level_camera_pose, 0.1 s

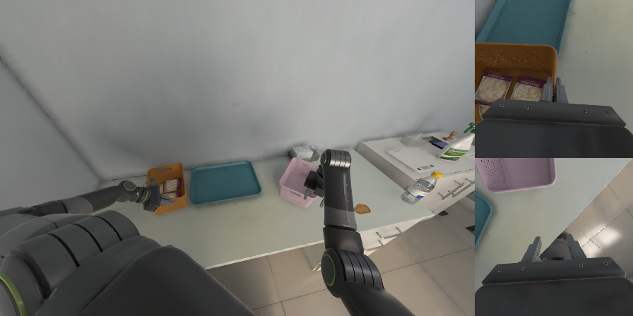R 303 531 368, 0 100 0, 83 0 -55, 51. L -322 664 449, 59 76 28, 33 9 -94, 5. Camera 759, 0 65 76, 100 0 0
R576633342500600500583500445051 L419666362559576528533509406005

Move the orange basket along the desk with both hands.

R576633342500600500583500445044 L419666362559576528533509406000
